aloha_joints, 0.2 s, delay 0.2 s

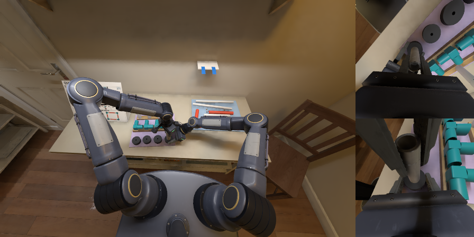R joints 19 84 43 92 -34 32 -79, 408 111 29, -24 73 -64, 95 32 0, 57. L joints 18 51 41 113 -68 56 -154, 409 112 103, 0 0 -100, 67 74 0, 26. Torso joints 576. Base. Camera 47 9 780, 58 7 -81, 11 -99 0
[0.316, 0.885, 0.719, 1.978, -1.182, 0.985, -2.683, 0.24, 0.329, 1.474, 0.749, 1.597, -0.585, 0.551, -1.380, 0.52, 0.576, 0.000, 0.000, 0.000]

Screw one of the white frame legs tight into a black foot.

[0.329, 0.887, 0.726, 1.980, -1.184, 0.980, -2.734, 0.38, 0.327, 1.475, 0.748, 1.595, -0.586, 0.551, -1.380, 0.43, 0.576, 0.000, 0.000, 0.000]
